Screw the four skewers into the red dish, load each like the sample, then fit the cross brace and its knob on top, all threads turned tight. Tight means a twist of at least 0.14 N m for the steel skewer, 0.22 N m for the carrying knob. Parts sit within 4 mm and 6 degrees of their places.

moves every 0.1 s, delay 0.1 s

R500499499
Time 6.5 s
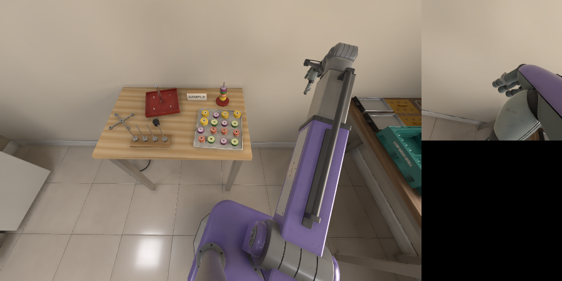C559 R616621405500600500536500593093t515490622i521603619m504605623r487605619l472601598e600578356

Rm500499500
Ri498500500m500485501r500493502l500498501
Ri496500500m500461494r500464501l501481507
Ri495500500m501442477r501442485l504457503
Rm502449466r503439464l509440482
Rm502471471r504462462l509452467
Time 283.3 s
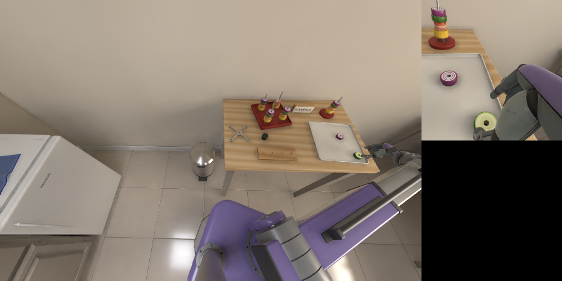C559 R712687345467590529565500576029t515514622i515581623m506536587r491532578l482533570e690639298

hold
hold
R499499500
hold
hold
R499499500
R498499501
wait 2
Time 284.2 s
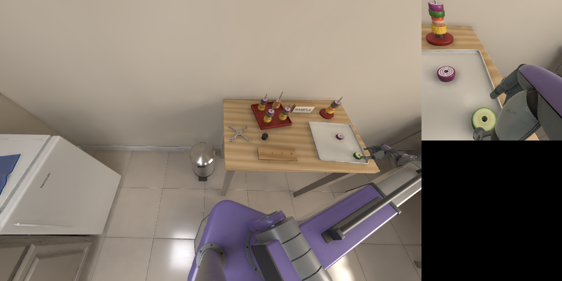C559 R712687345467590529565500576029t515514622i515581623m506536587r491532578l482533570e690640298

hold
R500508499
R500517499i500498500
R500521499i500496500
R499517500t500505499i500491500m500499497r500499497l501499498
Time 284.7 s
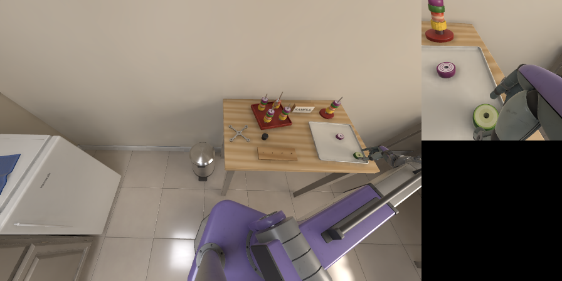C559 R712694345467590529565500576027t515515622i516579623m506536587r491532578l482533570e690644298

R499510500t500501500i499499500m500501500r500500499l500500501
R499503500t500501500m500501501l500500501
Ri500503500
Rt500499500i500498500
Rt500503500i500494500
Rt500504500
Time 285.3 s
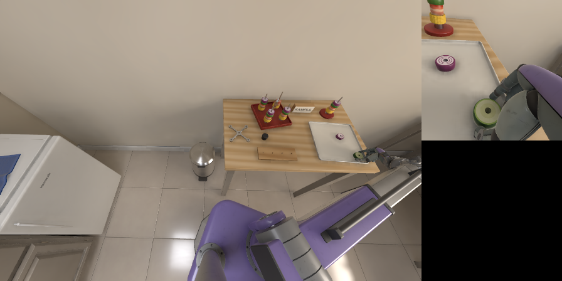C559 R712696345467590529565500576023t515517622i515575623m506536587r491532578l482532570e690647298

hold
Rt500501500i500500501
Rt500504499i500496500m500499497r500499497l501500498
Rm500498496r500499496l502499496
Rt500508499i501491499m500498496r500499496
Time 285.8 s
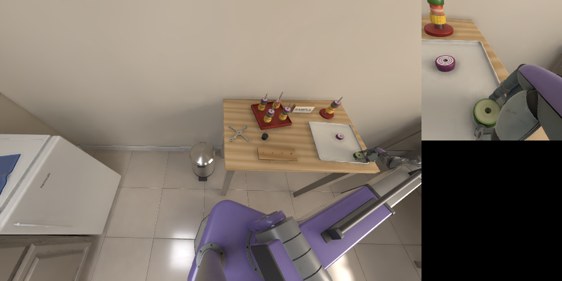C559 R712696345467590529565500576021t515519622i515574623m506536585r492531576l482532568e690647298

Rm501498496r500499496l501499496
Rm501498496r500499496l501499497
Rm500499496r500499496l501500497
Rm500499496r500499496l501500498
R499493500
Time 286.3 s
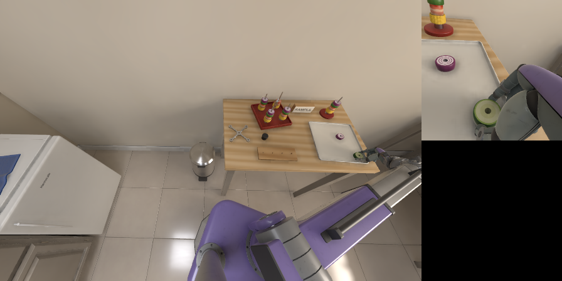C559 R712696345467590529565500576019t515519622i515573623m507533579r492530571l483531563e690647298

R499483500m500500497r500500496l501500499
R493474505
R483469514
R471469525
R463471533
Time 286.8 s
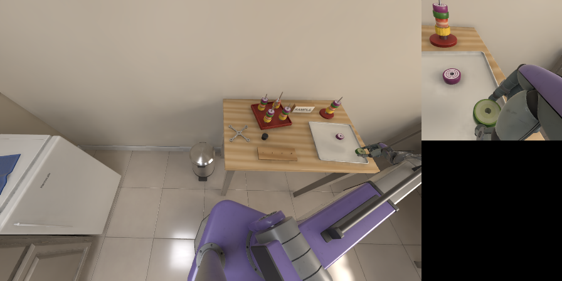C559 R704683352467590529565500576019t515519622i515573623m507533576r492530569l483530561e685637302

R459475537
R458476538
R457478539
R456478539
R455480540
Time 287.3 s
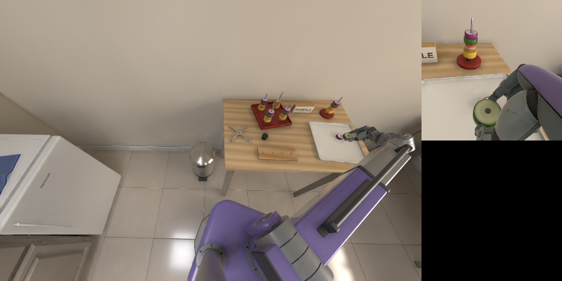C559 R686673369467590528565500576019t515519622i515573623m507533576r492530569l483530561e666627318

R456481539
R457481539
R456481539
R456483539
R456483540
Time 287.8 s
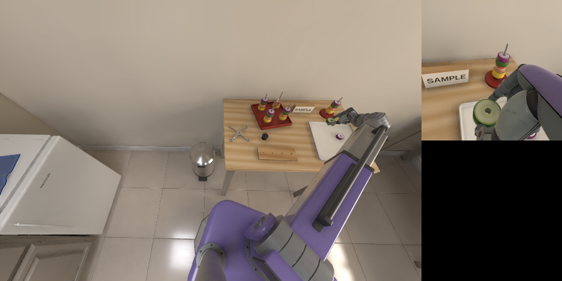C559 R662663391467590528565500576019t515519622i515573623m507533576r492530569l483530561e647620334

R456483540
R456484540
R456484539
R455485539
R455486540
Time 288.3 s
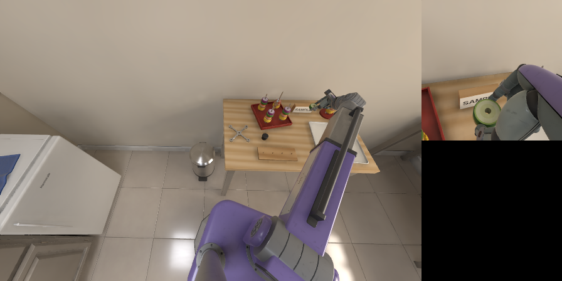C559 R640656410467590528565500576019t515519622i515573623m507533576r492530569l483530561e629613350

R455486540
R455487540
R455489540t501508499
R458492538
R462495534
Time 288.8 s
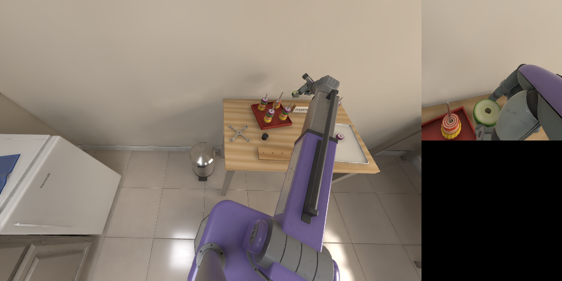C559 R619651430467590528565500576018t515519622i515573623m507533576r492530569l483530561e611609368

R469500526
R479506517
R489508509
hold
hold
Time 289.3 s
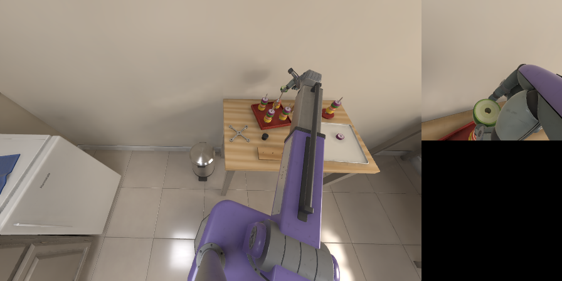C559 R611654437467590528565500576018t515519622i515573623m507533576r492530569l483530561e603611376

hold
hold
hold
R501498498
R501498497
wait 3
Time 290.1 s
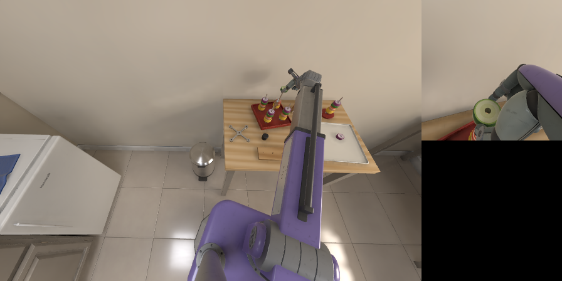C559 R611654436467590529565500576018t515519622i515573623m507533576r492530569l483530561e603611375

R501501499
R501504499
R501509499
R501513499
R501519499
R501525499
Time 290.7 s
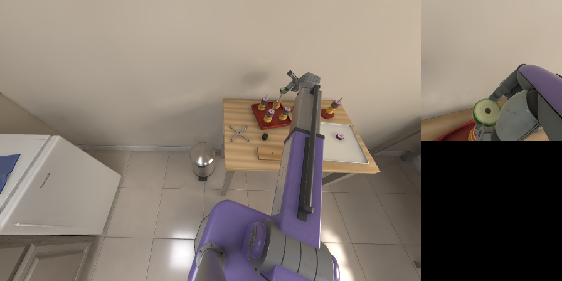C559 R612658437467590528565500576018t515519622i515573623m507533576r492530569l483530561e603616376

R500531499
R500533499
R500529498
R500521498
R500510498
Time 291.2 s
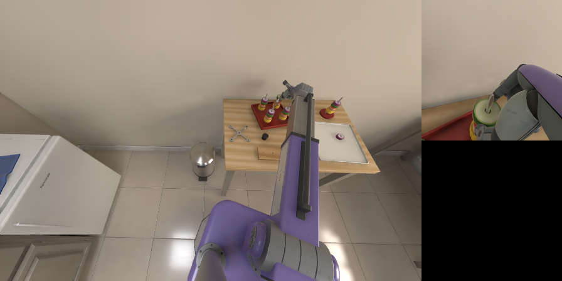C559 R612674437467590529565500576018t515519622i515573623m507533576r492530569l483530561e603628376

hold
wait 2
Rt500504500i500497500r500500499
R501498499t500501500i500501500r500500501l500500501
R501497499t500499500r499500500l499500500
R501495499r500500499l500500499
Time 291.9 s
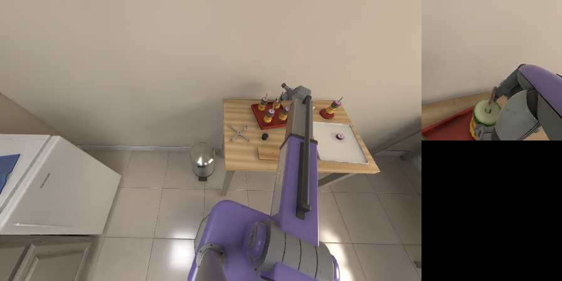C559 R612675437467590529565500576020t515519622i515575623m507533576r492530570l483530562e603629376

R503488496t500499500i501500500r500500499l501500500
R508481492t500499500i500501500l501500500
R521480483t500495500i500505500m500500501r500500501l501500501
R535484475499500499500t500496500i499506500m500501503r500501503l500501505
R545491468498500498500m500502505r499502504l500501506
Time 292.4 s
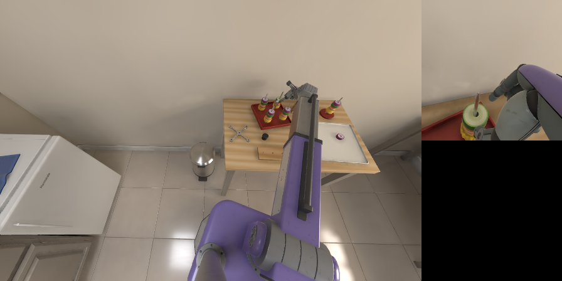C559 R622668430468590528565500576027t515514622i515579623m507534578r492530571l483531563e609623371

R549496466498500498500t500501500i499500500m500503505r499502504l500501504
R551500465498500498500i500499500m500501503r499501503l500501502
R552502464498500498500t500502500m500501503r500500502l500501502
R552504464498500498500r500500502l500501502
R551505465498500497500m500501503l500501502
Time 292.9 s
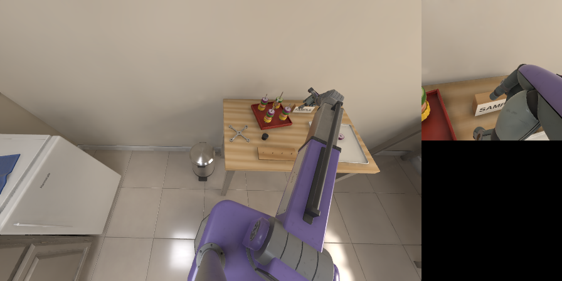C559 R647669413471592525565500576027t515516622i515579623m507536583r491531576l482532567e629622358

R550506465498500497500r500500502l500501502
R550507465498500497500
R550508466497500497500m499500502
R550509466497500497500l500500502
R550511465497500497500
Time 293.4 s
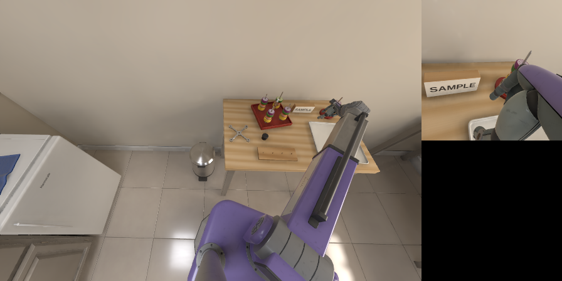C559 R669672398474594522565500576027t515516622i515579623m506536586r491531578l482533569e649624346

R550512465m500500501l500500501
R549514466498500498500l500500501
R548515468498500497500
R543518471
R535519475499501498500
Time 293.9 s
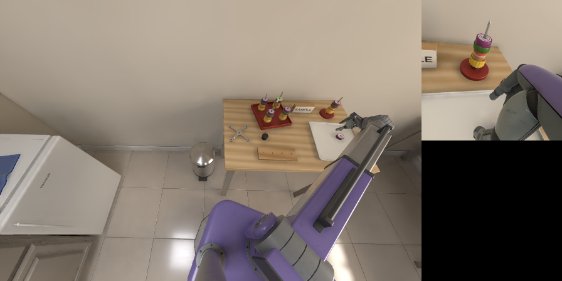C559 R695681381478596519565500576026t515516622i515579623m506536587r492531578l482532570e669631334

R523519483
R512517491499500499500
R504511497
hold
hold
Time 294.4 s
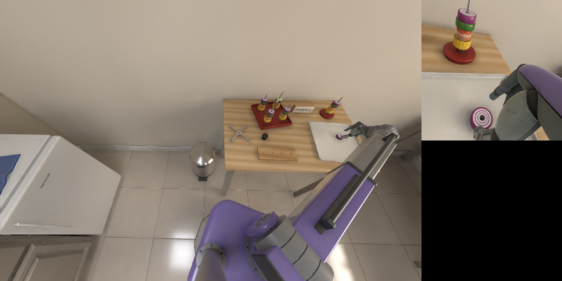C559 R700687378479596518565500576026t515516622i515579623m506536587r492531578l482532570e675637331

R499499499
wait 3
R499499500
R499499501
hold
hold
R499498499
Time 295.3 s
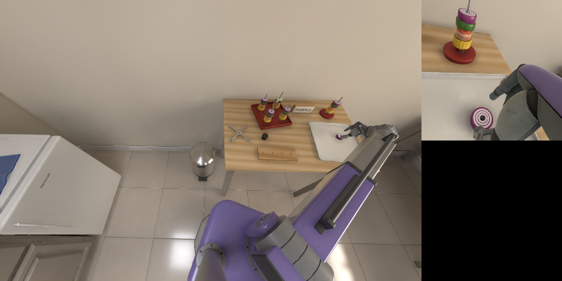C559 R700687378479596518565500576026t515516622i515579623m506536587r492532578l482532570e675637331

hold
R499503499
R499512499
R499518499t500502500i500499500
R499519499t500502499m500500499l501500500
R499514499t500506499i500495500m500498496r500499496l501499497
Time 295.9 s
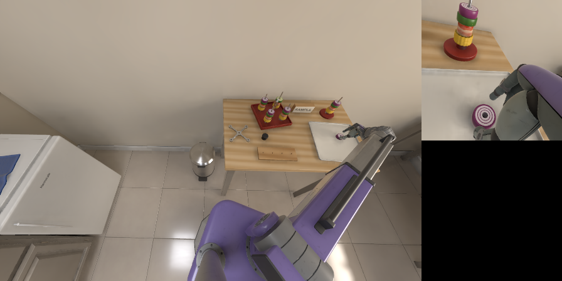C559 R699692378479596518565500576026t515517622i515579623m506536587r492532578l482532570e675642331

Rt500501500i500499500m500500501r499500500l500500501
R500501499t500501500i500498500m500500501r500500499l500500501
Rt500498500i500501500m500501502r500500501
Rt500501500i500494500
Rt500504500i500493500
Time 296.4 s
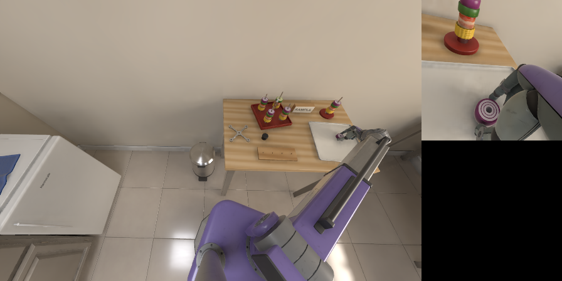C559 R699695378479596518565500576022t515519622i515576623m506536587r491531578l482532570e675643331

Ri500493500
Rt500501500
Rt500505499i500492499m500499498r500500498l501500499
Rt500506499m500498496r500499496l502499497
Rt500509498i500491499m500498496l502499496
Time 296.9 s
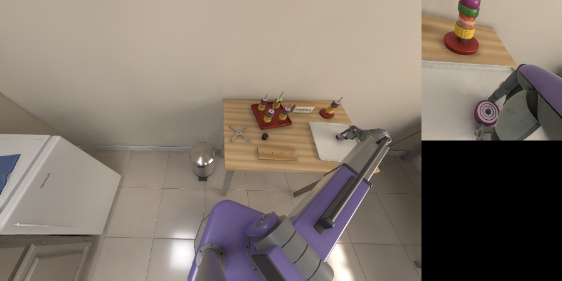C559 R699695378479596518565500576018t515520622i515570623m506536586r491531577l482532570e675643331

Ri501492499m500498496r500499496l502499496
Rt500508499m500498496r500499496l501500497
Rt500507499m500499496r500499496l501500497
Ri501493499m500499496r500499496
R499497500
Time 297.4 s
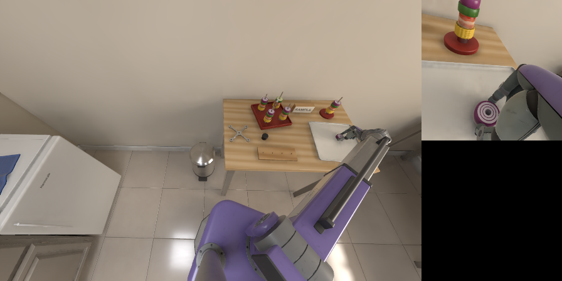C559 R699695378479596518565500576016t515520622i515569623m506533579r492529572l483531563e675643331

R499489500i501494499m500500497r500500496l500500498
R497478501
R489469506
R478466514
R466467522
